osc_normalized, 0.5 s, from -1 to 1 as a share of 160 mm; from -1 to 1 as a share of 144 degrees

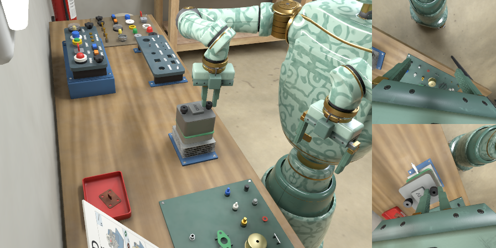R 415 -188 175, -2 -1 -100, -85 53 1, 20. L 340 137 198, 0 -1 -100, 0 100 -1, 110. Base. Camera 958 368 740, -49 -59 -65, -80 59 6

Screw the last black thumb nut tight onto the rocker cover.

[-0.002, -0.006, 0.000, -0.001, 0.003, -0.005, 0.45, 0.000, 0.000, 0.000, 0.000, 0.000, 0.000, -1.00, 0.000, 0.000, 0.000]
